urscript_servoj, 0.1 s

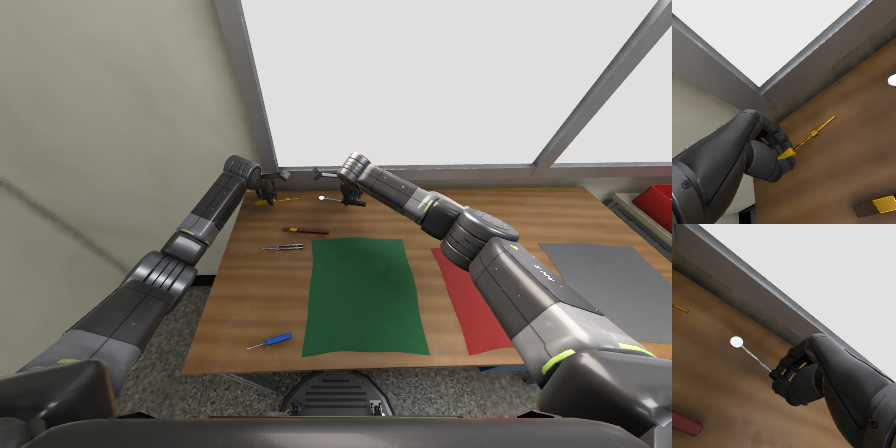R joints 68 9 -72 60 33 -67 56, 645 -38 914, 1 0 -100, 100 -6 1, 9, tips 16 33 124, 21 57 126, 4 56 125, -13 53 122, -27 52 109. L joints 52 21 -36 64 27 -66 23, 660 226 901, 0 0 -100, -100 -2 0, 9, tips 16 -33 124, 21 -57 126, 4 -56 125, -13 -53 122, -27 -53 109. Torso joints 355. Base. Head 0 49. Camera 76 1 1444, 65 0 -76, 0 -100 0
servoj([1.1821, 0.1597, -1.2512, 1.0438, 0.5782, -1.1771, 0.9840]) # right
rq_move(232) # right
set_thumb([0.016, 0.033, 0.124]) # right
set_index([0.021, 0.057, 0.126]) # right
set_middle([0.004, 0.056, 0.125]) # right
set_ring([-0.013, 0.053, 0.122]) # right
set_little([-0.027, 0.052, 0.109]) # right
servoj([0.9044, 0.3652, -0.6328, 1.1113, 0.4696, -1.1516, 0.4002]) # left
rq_move(231) # left
set_thumb([0.016, -0.033, 0.124]) # left
set_index([0.021, -0.057, 0.126]) # left
set_middle([0.004, -0.056, 0.125]) # left
set_ring([-0.013, -0.053, 0.122]) # left
set_little([-0.027, -0.053, 0.109]) # left
set_torso([0.355])
set_base([0.000, 0.000, 0.0000])
set_head([-0.0013, 0.8487])

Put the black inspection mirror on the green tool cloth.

servoj([1.1386, 0.2701, -1.2551, 1.2855, 0.5709, -1.2585, 1.0351]) # right
rq_move(255) # right
set_thumb([0.015, 0.051, 0.118]) # right
set_index([0.020, 0.047, 0.122]) # right
set_middle([0.004, 0.051, 0.123]) # right
set_ring([-0.013, 0.050, 0.120]) # right
servoj([0.8714, 0.3993, -0.6286, 1.2362, 0.4708, -1.2220, 0.4276]) # left
rq_move(255) # left
set_thumb([0.015, -0.050, 0.118]) # left
set_index([0.020, -0.047, 0.122]) # left
set_middle([0.004, -0.053, 0.123]) # left
set_ring([-0.012, -0.051, 0.121]) # left
set_little([-0.028, -0.053, 0.109]) # left
